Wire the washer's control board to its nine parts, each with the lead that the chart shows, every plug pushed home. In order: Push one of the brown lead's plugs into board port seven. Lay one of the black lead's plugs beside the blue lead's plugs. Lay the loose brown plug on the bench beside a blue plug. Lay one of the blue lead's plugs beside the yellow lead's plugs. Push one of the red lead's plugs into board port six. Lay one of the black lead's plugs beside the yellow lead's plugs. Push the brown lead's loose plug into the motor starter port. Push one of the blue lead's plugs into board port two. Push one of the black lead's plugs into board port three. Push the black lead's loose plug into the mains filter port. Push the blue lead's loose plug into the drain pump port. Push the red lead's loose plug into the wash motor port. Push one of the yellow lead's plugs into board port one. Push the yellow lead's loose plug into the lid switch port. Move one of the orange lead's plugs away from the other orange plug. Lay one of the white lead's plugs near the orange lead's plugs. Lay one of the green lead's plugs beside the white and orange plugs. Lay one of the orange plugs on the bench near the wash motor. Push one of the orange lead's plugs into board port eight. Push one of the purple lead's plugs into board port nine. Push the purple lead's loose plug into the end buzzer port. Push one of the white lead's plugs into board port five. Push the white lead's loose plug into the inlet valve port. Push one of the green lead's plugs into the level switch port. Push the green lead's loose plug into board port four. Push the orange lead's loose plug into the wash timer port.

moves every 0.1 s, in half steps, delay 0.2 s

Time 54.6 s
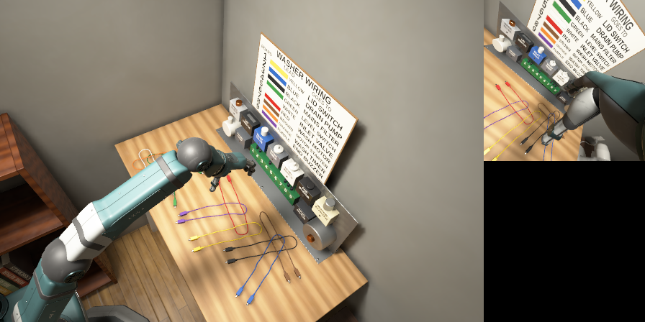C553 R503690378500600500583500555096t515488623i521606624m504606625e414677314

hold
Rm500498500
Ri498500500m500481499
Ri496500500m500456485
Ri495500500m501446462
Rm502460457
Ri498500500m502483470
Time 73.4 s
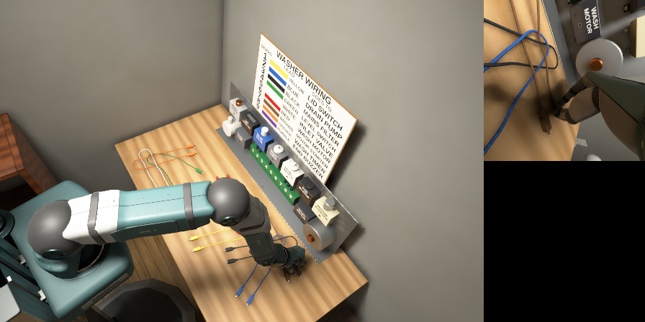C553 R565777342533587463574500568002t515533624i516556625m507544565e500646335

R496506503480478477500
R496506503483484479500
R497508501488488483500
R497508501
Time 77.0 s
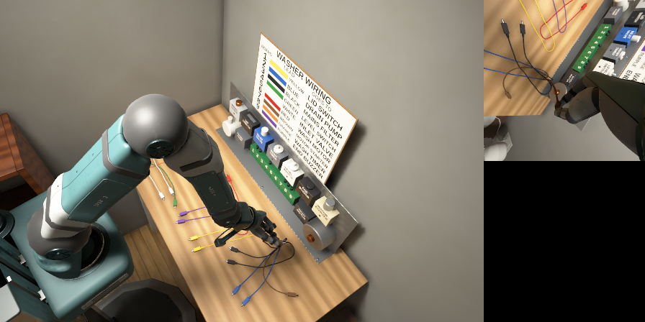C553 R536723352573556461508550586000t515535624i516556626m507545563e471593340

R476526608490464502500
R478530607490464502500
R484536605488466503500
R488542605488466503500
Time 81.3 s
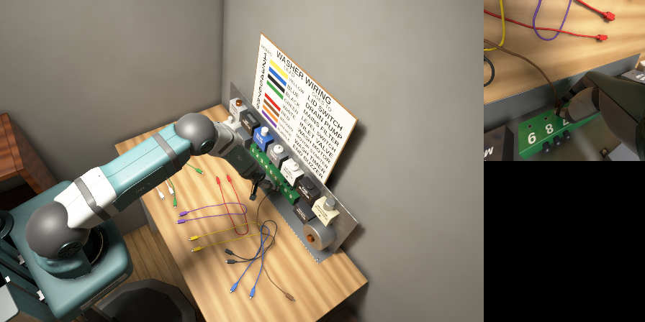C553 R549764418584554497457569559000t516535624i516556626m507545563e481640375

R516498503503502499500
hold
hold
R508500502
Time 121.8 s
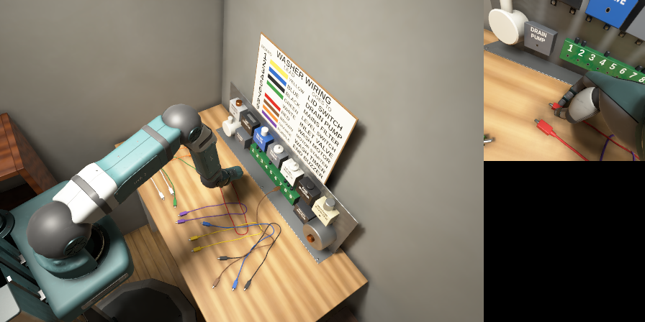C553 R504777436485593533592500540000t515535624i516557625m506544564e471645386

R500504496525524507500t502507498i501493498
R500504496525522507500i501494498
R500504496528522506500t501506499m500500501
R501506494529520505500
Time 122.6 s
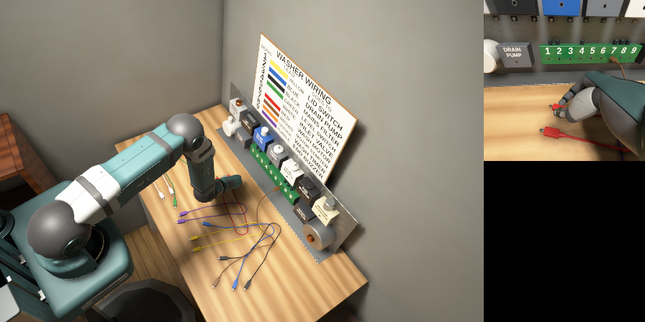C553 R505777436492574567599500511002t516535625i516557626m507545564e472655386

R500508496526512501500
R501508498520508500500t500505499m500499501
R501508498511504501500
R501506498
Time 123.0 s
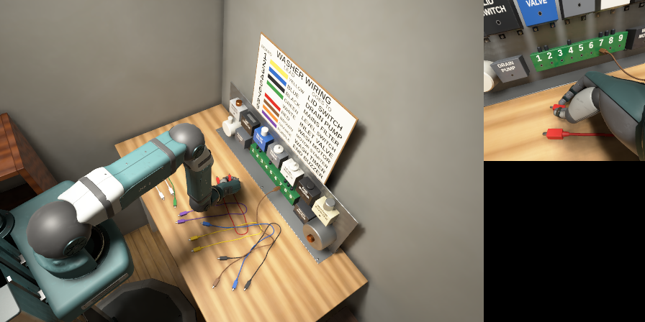C553 R505778436498559581600500502001t516535624i516558625m507545565e472663385

R501506498
hold
hold
hold
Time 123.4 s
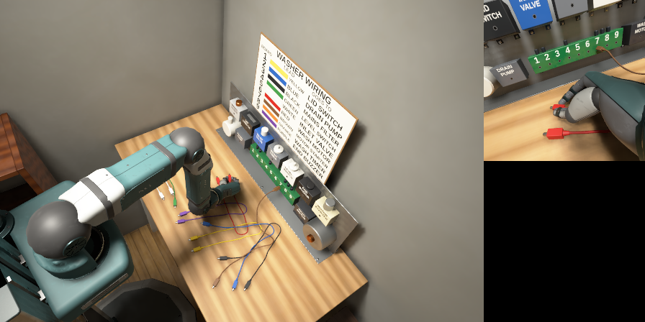C553 R505778436499556583600500501001t517534625i516557625m507544566e472664385

Rt499512496i501489497m500500501
Rt500520492i503481492
Rt501526489i504476489m500501499
R500500500m500501498
R494484504499500502500i504476489m500500497
R486464511502498505500m500500498
R469448528504498511500m500500498
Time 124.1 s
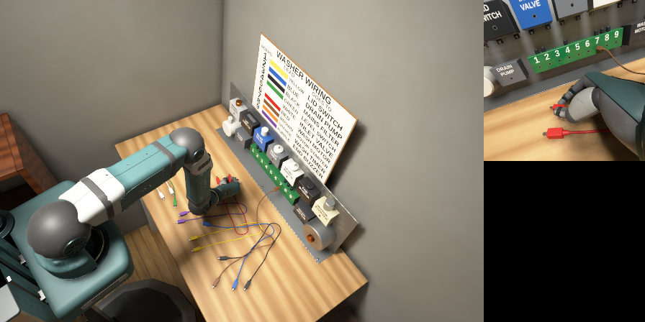C553 R504777436499556583600501501000t515536624i517556625m507545565e472663385

R451442543505496518500
R443432551506496520500
R440424547505496522500
R443414537504498524500t505524490i503475488
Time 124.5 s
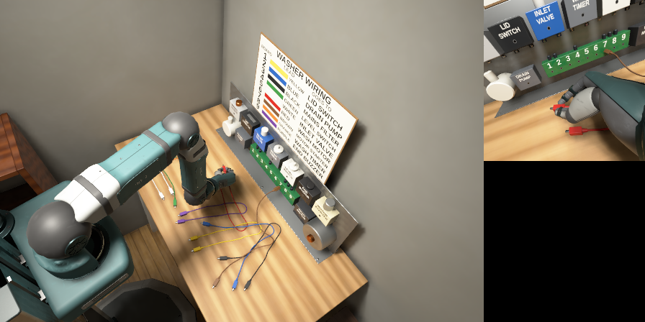C553 R496765443491552585599512503000t514536624i518557626m507545563e467649390

R446408530504500524500
R451402524503502521500
R455400521501502521500
R457400517501502521500
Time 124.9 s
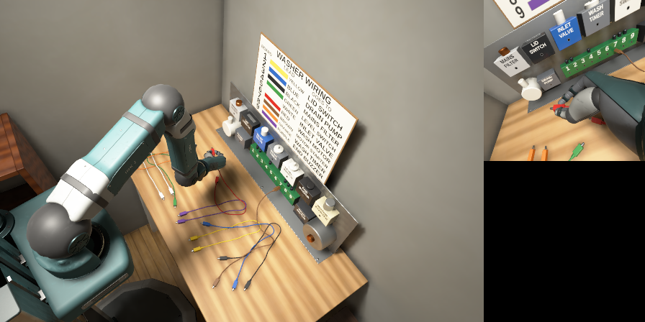C553 R485746450483548586596528504000t514536624i517557625m507545563e458629390

R460400510502506523500
R476408491504516529500
R497422468504526535500
R528462445502534534500t506525489
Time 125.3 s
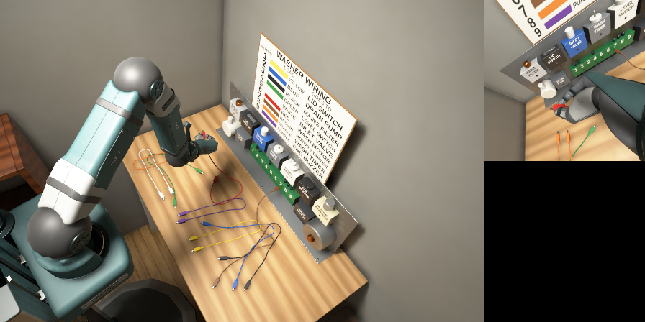C553 R478725451480543588590544499000t514536624i517557625m507545563e450608383

R553502430503540532500
R565526422502542529500
R570534422502544528500
R573536424504544524500
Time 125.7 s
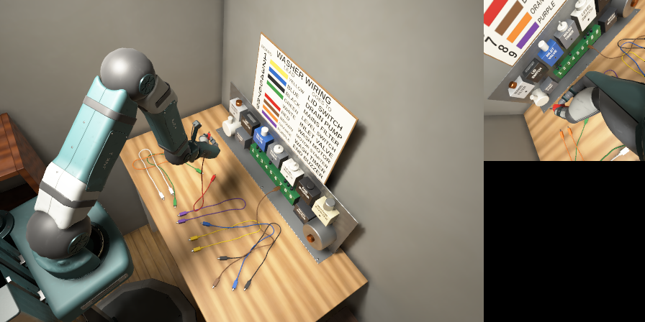C553 R487723437496538592573564477000t515536624i517557626m507545563e452601376

R578538428505542522500
R584542438505542522500
R586546448503542521500
R589548456504538520500
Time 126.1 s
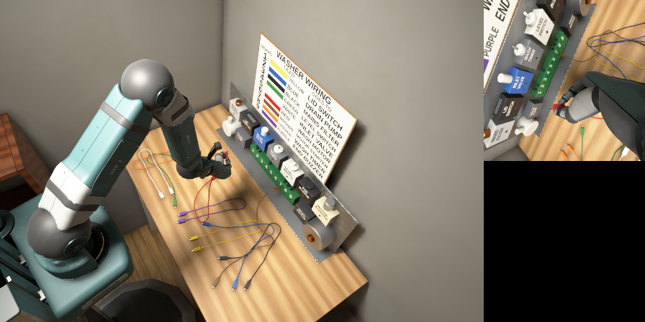C553 R501729425515536592554575462000t516536624i517557626m507545563e460604373

R590550463505536518500
R590554469504534515500
R585556478503528512500
R575556491502520510500
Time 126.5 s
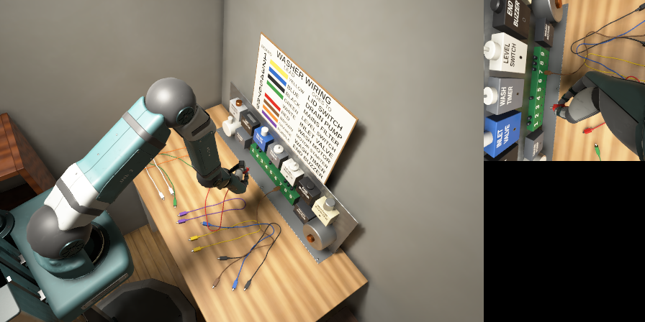C553 R522741416537536586529583453000t516536624i517557626m507545563e473615370

R565556502501514507500
R554556512501508503500
R544556519
R533548515
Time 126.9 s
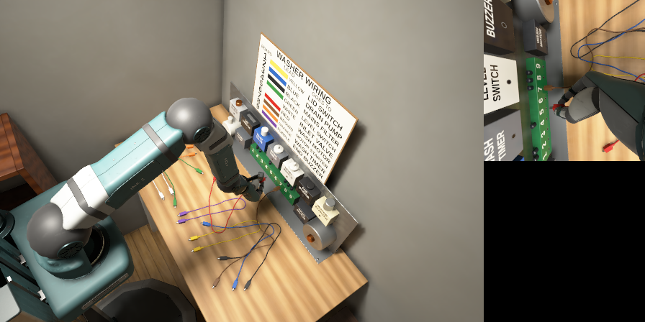C553 R535752416544537582519585451000t516536624i517557626m507545563e478624370

R522538510
R514530507
R509526504
R505516503t502525490i504474488
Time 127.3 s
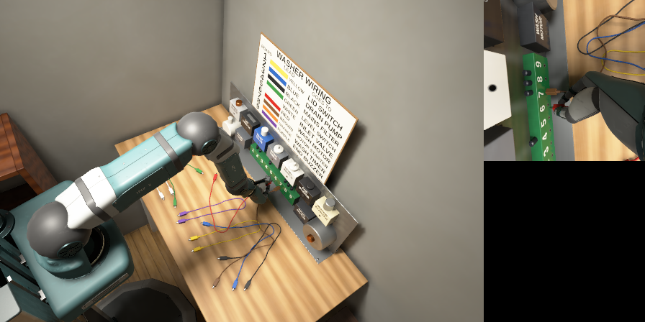C553 R541761419545537582519585451000t516536624i517557626m507545563e482636372

hold
hold
hold
hold
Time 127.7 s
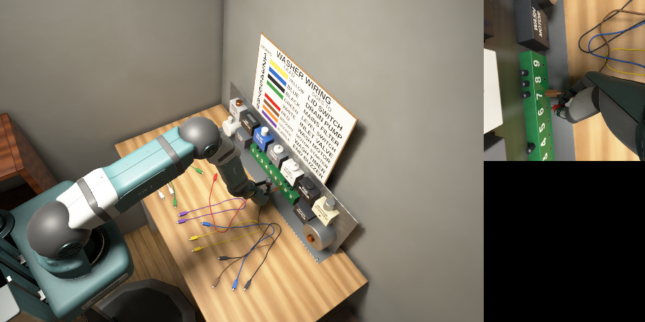C553 R542764420545537581519585451000t515536624i516556625m507545563e483640372

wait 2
R502500501499502502500
R505500503
R506500505
R508500506
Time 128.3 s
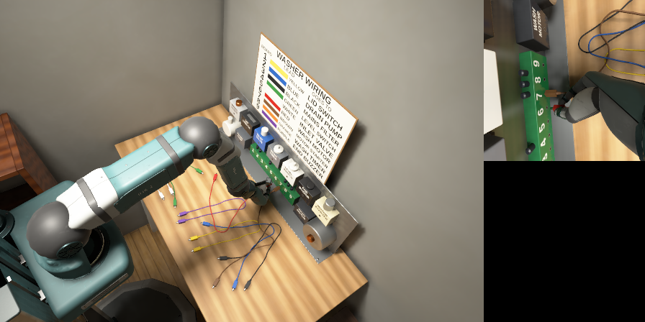C553 R542764420545538581518585451000t515536624i516556625m507545563e483640372

R507500508
R509500509
R508498511
R510496511
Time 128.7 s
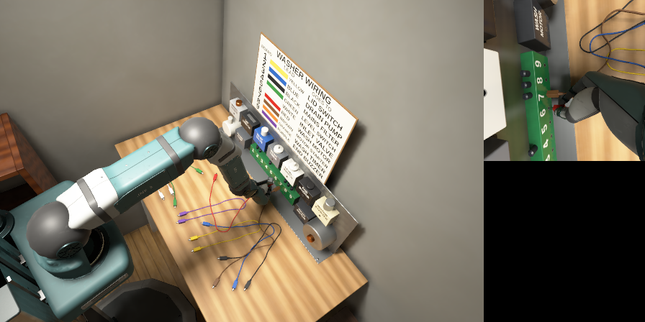C553 R543764420545538581518585450000t515536624i516556626m507545563e483640372

R512496512
R514496513
R517496517501500498500
R517494519
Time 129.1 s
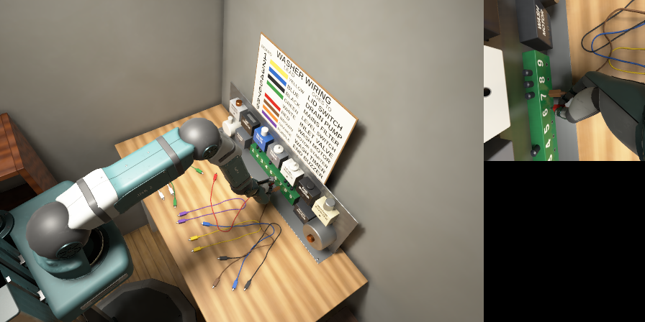C553 R544764421545538581517585450000t514536624i516556626m507545563e483641372

R519494520
R519494520
hold
hold
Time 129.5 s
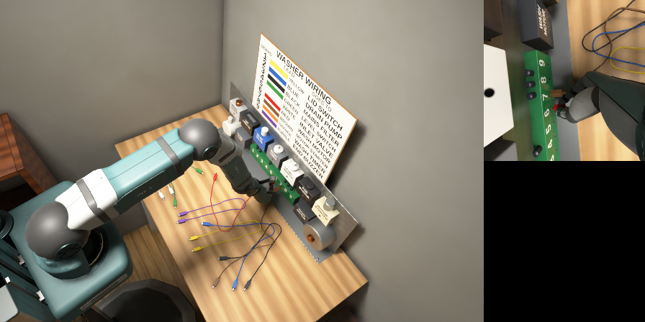C553 R545764421545539581516585450000t513536624i516557626m507545563e483641372

R519494520
R521494521
R521492521
R518490524
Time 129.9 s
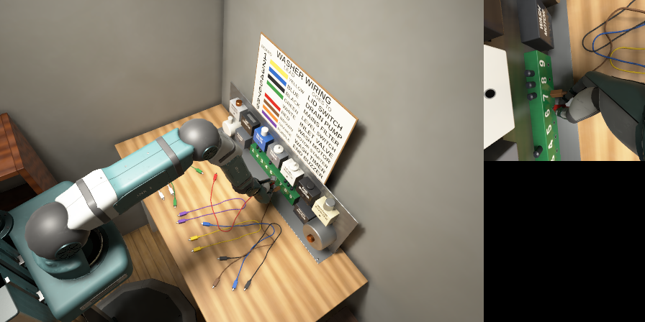C553 R545764421545539580516585450000t513536624i516557626m507545563e483641372

R517490526
R516492527502496496500
R515496529
R515498529
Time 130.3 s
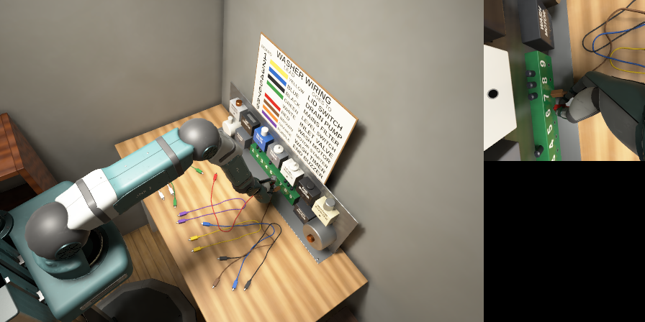C553 R545764421545539580516585450000t513537624i516557626m507545563e483641372

R517498526
R518500522
R519500520
R520498518502500496500
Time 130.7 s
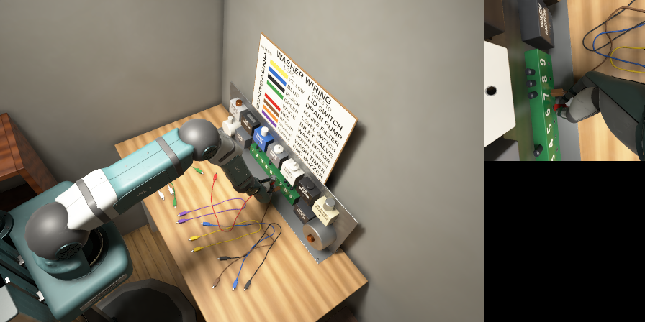C553 R545764422545539581516585450000t513537624i516557626m507545563e483642372

R520496518
R520494518
R520494523
R519494525
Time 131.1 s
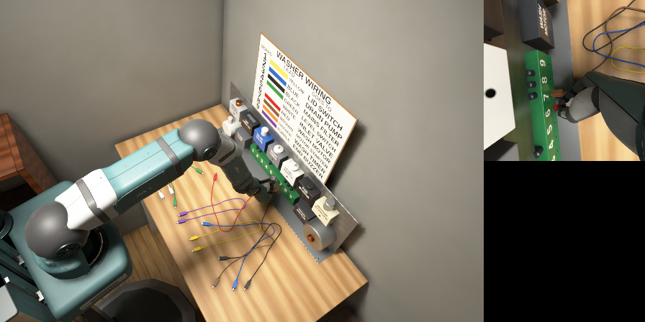C553 R545764422545539580516585450000t513537624i516557626m507545563e483642372

R519494525
hold
hold
R510496520502496496500
R502496514
